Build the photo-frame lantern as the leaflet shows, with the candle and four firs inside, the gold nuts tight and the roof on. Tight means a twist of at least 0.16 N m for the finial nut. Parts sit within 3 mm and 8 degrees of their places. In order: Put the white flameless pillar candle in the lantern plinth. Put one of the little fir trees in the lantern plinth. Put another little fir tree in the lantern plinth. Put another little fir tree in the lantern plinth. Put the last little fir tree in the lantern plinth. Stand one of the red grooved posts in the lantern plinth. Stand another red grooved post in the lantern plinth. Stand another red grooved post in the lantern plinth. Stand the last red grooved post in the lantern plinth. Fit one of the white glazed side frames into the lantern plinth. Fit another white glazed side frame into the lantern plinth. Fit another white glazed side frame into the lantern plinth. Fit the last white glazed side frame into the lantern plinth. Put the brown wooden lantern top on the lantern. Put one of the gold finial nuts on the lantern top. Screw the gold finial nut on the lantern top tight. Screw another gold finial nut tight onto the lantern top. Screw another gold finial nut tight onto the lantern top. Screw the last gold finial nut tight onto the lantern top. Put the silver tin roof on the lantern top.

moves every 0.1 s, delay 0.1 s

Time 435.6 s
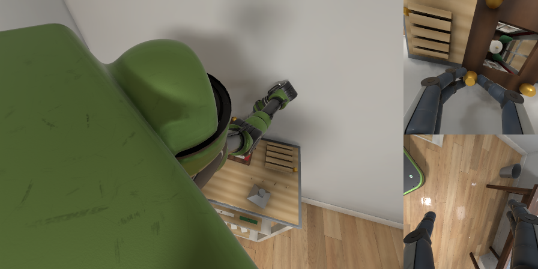C554 R602721188542591502590458503126t500425646i512574647m488574647e508654184 L576694407503600501402503518016t500518644i512485646m488486646e535628338 E568555

L499499499
hold
L498501499
L499502499
L499503499
L499503499
hold
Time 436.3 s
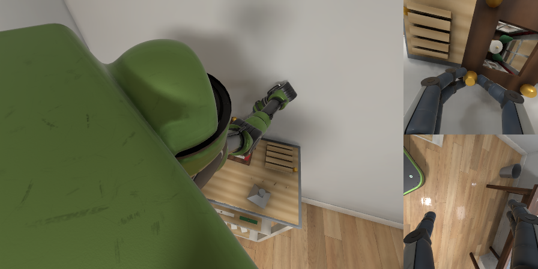C554 R602721188542591502590458503126t500425646i512574647m488574647e508654184 L576695407503600501402503518016t500518644i512485646m488486646e535628338 E568555

hold
hold
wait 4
L498499498
hold
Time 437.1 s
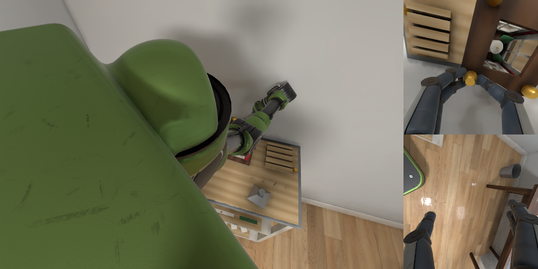C554 R602721188542591502590458503126t500425646i512574647m488574647e508654184 L576695407503600501402503518015t500518644i512485646m488486646e535628339 E568555

hold
hold
L498500499
L498502499
hold
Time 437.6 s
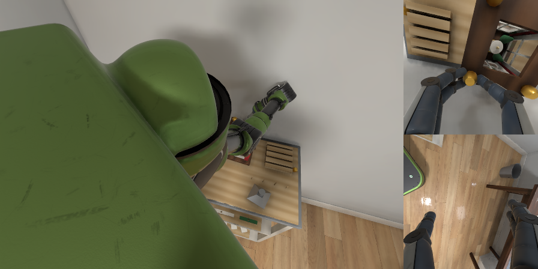C554 R602721188542591502590458503126t500425646i512574647m488574647e508654184 L576695407503600501402503518015t500518644i512484646m488486646e535629338 E568555

hold
hold
hold
L497497499499525500500t500488496i500511496m500513495
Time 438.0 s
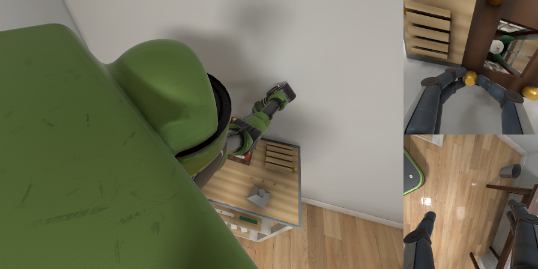C554 R602721188542591502590458503126t500425646i512574647m488574647e508653184 L576696407504600501402503518015t500517644i512484646m488485647e535628338 E568555

L495496500499549500500t500490497i500510497m500512496
L495496501499570500500t500491497i500509497m500511496
L496496502500579501500t500492497m500510496
L498496502501582501500i500509497m500510496
